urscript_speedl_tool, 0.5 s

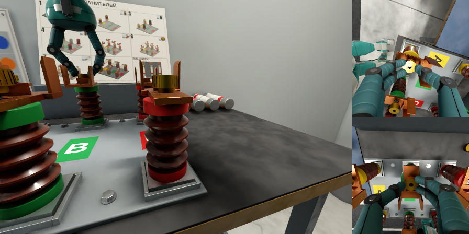R -226 -10 354, 0 100 0, 93 0 37, 18, tips 0 -18 145, 12 17 146, -12 18 147. L -288 -10 73, 0 100 0, -53 0 85, 16, tips 0 17 144, 12 -17 146, -12 -15 146. Base. Camera 142, 0 29 96, 100 0 0

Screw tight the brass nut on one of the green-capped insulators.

speedl(in_tool([-0.002, 0.001, -0.010, -0.01, -0.01, -1.79]), a=5) # right
rq_move(201) # right
set_thumb([0.000, -0.013, 0.001]) # right
set_index([0.000, 0.012, 0.000]) # right
set_middle([0.000, 0.015, 0.001]) # right
speedl(in_tool([-0.002, -0.001, -0.001, 0.00, -0.01, 2.23]), a=5) # left
rq_move(253) # left
set_thumb([0.000, 0.008, 0.005]) # left
set_index([0.000, -0.006, 0.002]) # left
set_middle([0.000, -0.003, 0.000]) # left
set_base([0.000, 0.000, 0.000])
